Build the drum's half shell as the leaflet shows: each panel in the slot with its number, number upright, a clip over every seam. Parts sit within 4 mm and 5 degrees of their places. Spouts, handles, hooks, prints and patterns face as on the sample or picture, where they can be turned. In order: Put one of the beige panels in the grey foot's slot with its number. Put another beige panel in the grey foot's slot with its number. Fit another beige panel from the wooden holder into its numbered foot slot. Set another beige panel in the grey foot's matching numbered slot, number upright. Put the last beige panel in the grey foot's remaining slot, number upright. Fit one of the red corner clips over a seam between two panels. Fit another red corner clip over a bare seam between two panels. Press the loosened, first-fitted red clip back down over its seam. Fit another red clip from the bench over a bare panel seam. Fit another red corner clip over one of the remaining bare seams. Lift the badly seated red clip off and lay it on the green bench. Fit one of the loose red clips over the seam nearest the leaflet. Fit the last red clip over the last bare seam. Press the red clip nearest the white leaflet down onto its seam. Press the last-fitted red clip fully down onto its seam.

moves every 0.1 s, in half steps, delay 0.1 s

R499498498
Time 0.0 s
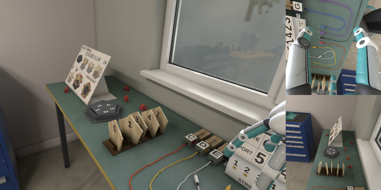C524 R565560308500600500400500508158t500410647i585472647m553573647r447573647l415472647e521425251

Ri502499499l498499499
Ri510497495l490497495
Ri519494490l481494490
Ri518494489l482494489
Ri517495487l483495487
hold
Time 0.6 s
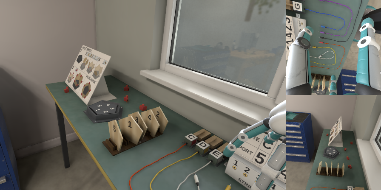C524 R565560308500600500400500508158t500410647i604466637m553573647r447573647l396466637e521425251

Ri509497492l491497492
hold
Ri504498496l496498496
R500496506t500504500m498497500r502497500
R502490521t500507500m496494500r504494500
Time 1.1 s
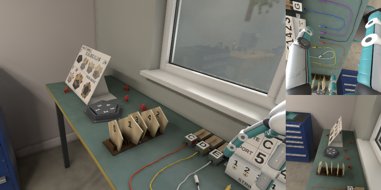C524 R565560308500600500400500509158t500410647i612463630m553573647r447573647l388463630e521425251

R502490521t500510500m494492500r506492500
Rt500510500m494492500r506492500
Rt500508500m494492500r506492500
Rt500506500m494492500r506492500
Rt500505500m494491500r506491500
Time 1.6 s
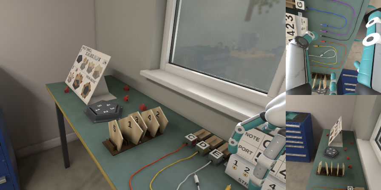C524 R565559311500600500400500508133t500425647i612463629m544560647r456560647l388463629e521426253

Rt500506500m494491500r506491500
Rt500507500m494491500r506491500
R499498496t500507500m493491500r507491500
Rt500508500m493491500r507491500
Rt500508500m493491500r507491500
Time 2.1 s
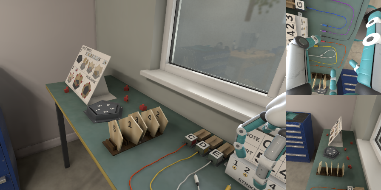C524 R565559311500600500400500508104t500435647i612463629m534547647r466547647l388463629e521426252

Rt500508500m493491500r507491500
Rt500508500m493491500r507491500
Rt500509500m493491500r507491500
Rt500510500m493490500r507490500
R499494498t500510500m493490500r507490500
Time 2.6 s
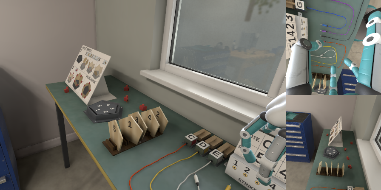C524 R565559311500600500400500508072t500449647i612463629m524533647r476533647l388463629e521426252

R499486498t500510499m493490499r507490499e500488500
R499474498t500511499m493491499r507491499e501476502
R499464498t500511500m493491500r507491500e501464502
R499454498t500511500m493491500r507491500e499458498
R499448498t500511500m496494500r504494500e496456495
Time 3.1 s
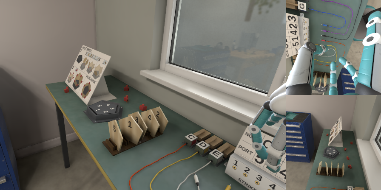C524 R565552311500600500400500508038t500466647i612463629m514519647r486519647l388463629e521421252

R499452498t500511500m497495499r503495499e499458496
R501458497t500511500m498496500r502496500e500460500
R501460497t500511500e501460502
R499460498t500504498i499501501m496495498r504495498l501501501e500460500
R499458498t500511493i496502504m493490493r507490493l504502504e500460500
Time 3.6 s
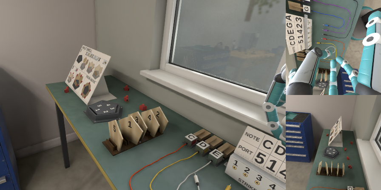C524 R565540311500600500400500508016t500483647i612463629m509512647r491512647l388463629e520409252

R499458496t500516490i494502505m490486490r510486490l506502505e500460500
R499458498t500500503i502499498m502504502r498504502l498499498e500460500
R499460498t500495504i502499498m500503502r500503502l498499498e500460500
R499458498i494502504m500504502r500504502l506502504e500460500
R499460498t500497502i502499498m501504502r499504502l498499498e500460500
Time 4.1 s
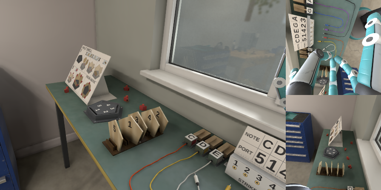C524 R565529311500600500400500509007t500487645i611464631m507508645r493508645l389464631e520398251

R501460497i504499497l496499497e500460500
R500460496e501460502
R499466496e503462503
R499478498e505470507
R499490498
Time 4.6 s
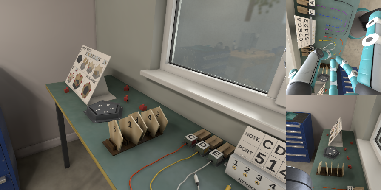C524 R565519311500600500400500509013t500485647i613463629m508512647r492512647l387463629e520387252

hold
hold
hold
hold
hold
B501502499
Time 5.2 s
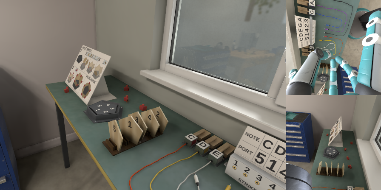C524 R565519311500600500400500508013t500485647i613463629m508512647r492512647l387463629e521385252

B503505497
B506509495
B508514493
B510518490
R496496500 B513522488
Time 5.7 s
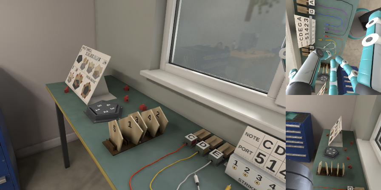C524 R564519312500600500400500510013t500485647i613463629m508512647r492512647l387463629e518385255

B516526486
B518529484
B519532482
B521536481
B524539479
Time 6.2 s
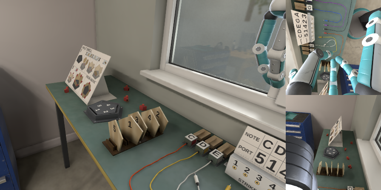C524 R556518319500600500401500516013t500485647i613463629m508512647r492512647l387463629e507385263

B526542477
B527545475
B529548474
B531550472
B533553471
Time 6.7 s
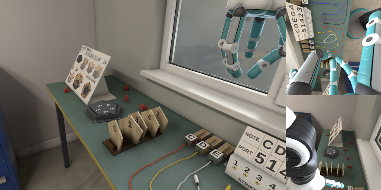C524 R544518329500600500403500524013t500485647i613463629m508512647r492512647l387463629e491385278

B534555470
B535556469
B536558468
B537560467
B538561466
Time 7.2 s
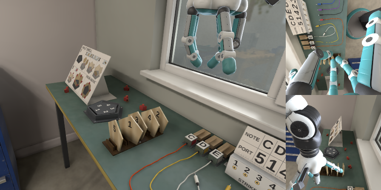C524 R531518344500600500407500536013t500485647i613463629m508512647r492512647l387463629e472385300

B538561466
B539562466
B539562465
B539562465
B539562466
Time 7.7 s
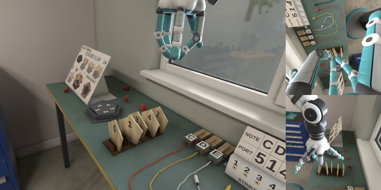C524 R519518363500600500412500548013t500485647i613463629m508512647r492512647l387463629e454385327

B539562466
B538562466
B537561466
B537559467
B536557468
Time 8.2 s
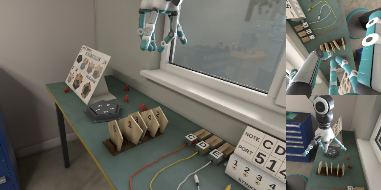C524 R508518383500600500419500559013t500485647i613463629m508512647r492512647l387463629e440385355

B535556469
B533555470
B532553471
B531550473
B529547474
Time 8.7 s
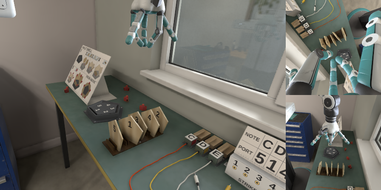C524 R502518402500600500427500568013t500485647i613463629m508512647r492512647l387463629e431385383

B527544475
B525541477
B524539479
B522536481
B519532483
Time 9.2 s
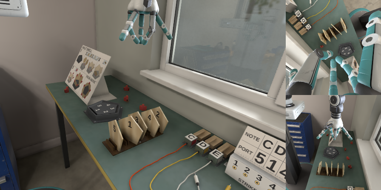C524 R498518417500600500433500575013t500485647i613463629m508512647r492512647l387463629e426385405

B517528484
B515524486
B512521489
B510517491
B508513493
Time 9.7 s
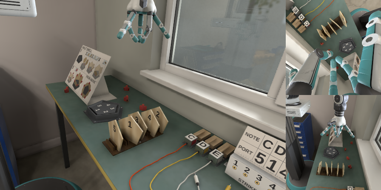C524 R497518427500600500438500578013t500485647i613463629m508512647r492512647l387463629e424385419

B505509495
B502505497
hold
hold
hold
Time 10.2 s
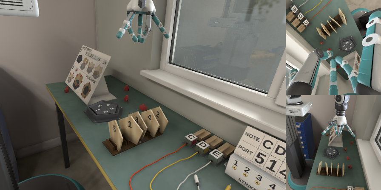C524 R496518430500600500439500579013t500485647i613463629m508512647r492512647l387463629e423385422

hold
hold
hold
hold
hold
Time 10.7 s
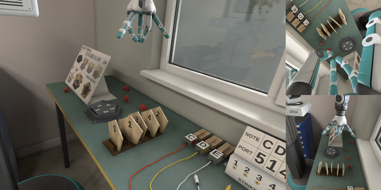C524 R497518429500600500439500579013t500485647i613463629m508512647r492512647l387463629e423385422

E500501
E500516
E500544
E500574
E500592
E500590
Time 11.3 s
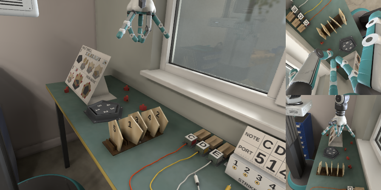C524 R497518429500600500439500579013t500485647i613463629m508512647r492512647l387463629e423385422

E500566
hold
hold
hold
hold
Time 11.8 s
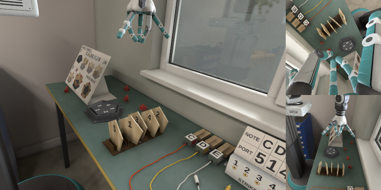C524 R497518429500600500439500579013t500485647i613463629m508512647r492512647l387463629e423385422

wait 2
R498502499500502500500
R498514495500512500500
R500530489499522502500
R501548485499532502500
R502562484499542502500
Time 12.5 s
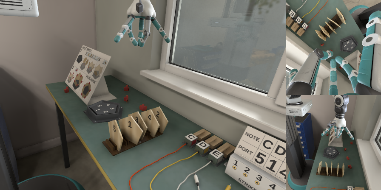C524 R497523428499600500449500586013t500485647i613463629m508512647r492512647l387463629e426387422

R502574479499552502500
R501584475500560500500
R502594473498564499500
R502598473498566499500
R502598473498568499500
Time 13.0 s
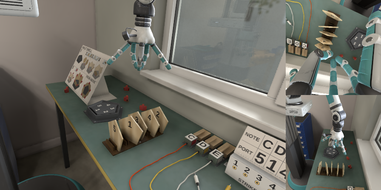C524 R498547422497600500501500600013t500485647i613463629m508512647r492512647l387463629e439399420

R502598473499568497500
R501592475499564497500
R500584477499560497500
R501572481499552497500
R500560483500542496500
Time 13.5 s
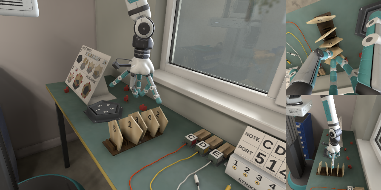C524 R499573415498600500558501581013t500485647i613463629m508512647r492512647l387463629e453418416

R499544487500532496500
R499532491499524497500
R498516495
hold
hold
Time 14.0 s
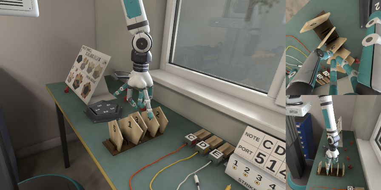C524 R499582413500600500575500566013t500485647i613463629m508512647r492512647l387463629e457427414

hold
R497498501500502500500
hold
R500508500
R500522500
R498532499
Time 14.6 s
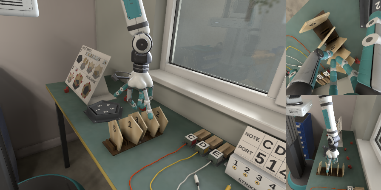C524 R499584413500600500576500565013t500485647i613463629m508512647r492512647l387463629e457428414

R496532499
R498528499
R498528499
R498520499
R497508501
